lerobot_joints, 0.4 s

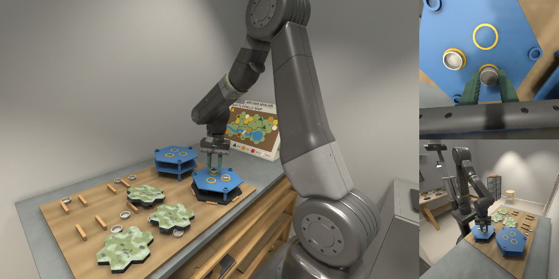R joints 5 35 93 0 52 48, 509 -102 92, 0 0 -100, 80 61 0, 27. Torso joints 464. Base. Camera -3 402 458, 70 -64 -32, -66 -75 5
{"j1.pos": 4.7, "j2.pos": 34.5, "j3.pos": 93.4, "j4.pos": 0.2, "j5.pos": 52.3, "j6.pos": 47.9, "grip.pos": 25, "t1.pos": 463.7, "forward.pos": 0.0, "left.pos": 0.0, "turn_left.pos": 0.0}

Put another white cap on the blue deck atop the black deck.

{"j1.pos": 4.8, "j2.pos": 34.9, "j3.pos": 93.5, "j4.pos": 0.2, "j5.pos": 51.8, "j6.pos": 47.8, "grip.pos": 22, "t1.pos": 463.8, "forward.pos": 0.0, "left.pos": 0.1, "turn_left.pos": 0.0}
